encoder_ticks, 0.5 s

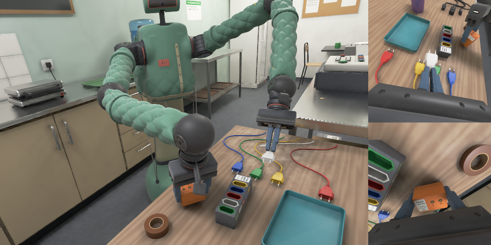R joints 77 17 -66 42 -108 107 23, 1023 -212 38, -26 0 -97, 0 -100 0, 70. L joints 115 21 -144 84 -21 10 -40, 995 63 91, 47 -53 -71, -75 -66 0, 5. Torso joints 587. Camera 1470 -355 445, -88 27 -39, 33 94 -8
2925,2238,1301,2524,821,3267,2308,70,3362,2285,412,3008,1813,2160,1590,5,587

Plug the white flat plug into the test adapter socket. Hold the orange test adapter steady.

2917,2246,1324,2528,834,3260,2444,60,3396,2218,365,3061,1766,2079,1733,0,587
